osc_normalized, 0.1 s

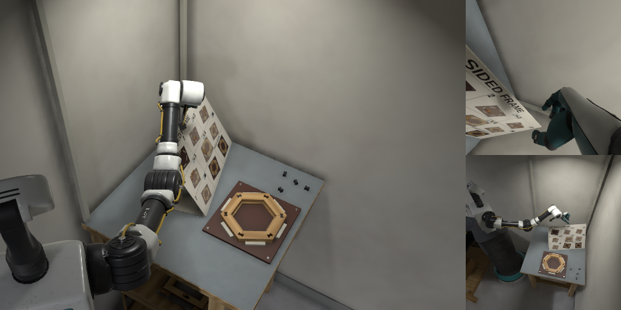R 694 -485 333, 46 -54 -71, 65 75 -15, 28, tips 15 17 124, 15 77 125, 6 43 74, -10 40 66, -22 39 60. Base. Camera -589 -177 1390, 67 -26 -70, -29 -95 7

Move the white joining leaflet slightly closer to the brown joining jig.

[0.018, 0.040, -0.045, -0.050, 0.032, 0.085, 0.42, 0.000, 0.000, 0.000, 0.000, 0.000, 0.000, 0.000, 0.000, 0.000, 0.000, 0.000, 0.000, 0.000, 0.000, 0.000, 0.000, 0.000, 0.000]
